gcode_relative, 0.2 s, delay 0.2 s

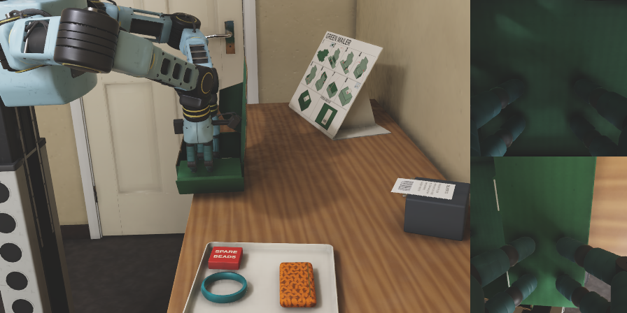R 396 -130 83, -1 27 -96, 4 -96 -27, 16, tips 18 -18 129, 19 14 127, -19 14 127, -19 -18 129. L 396 55 18, 0 0 -100, 5 -100 0, 40, tips 19 29 131, 19 -28 131, -19 -29 131, -19 28 131. Base. Camera 530 -1318 534, -4 94 -34, 100 3 -5

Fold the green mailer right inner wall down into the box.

T1 G91 G1 X-0.1 Y-2.5 Z9.9 A0.8 B-0.2 C0.4 S65.6
T1 M100 (thumb) 1.0 -3.0 0.0
T1 M100 (index) 0.0 5.5 -1.1
T1 M100 (middle) 0.0 5.4 -1.0
T1 M100 (ring) 0.0 -3.3 0.0
T2 G91 G1 X0.9 Y-0.1 Z-0.5 A0.0 B0.0 C0.0 S39.9
T2 M100 (ring) 0.0 1.1 0.4
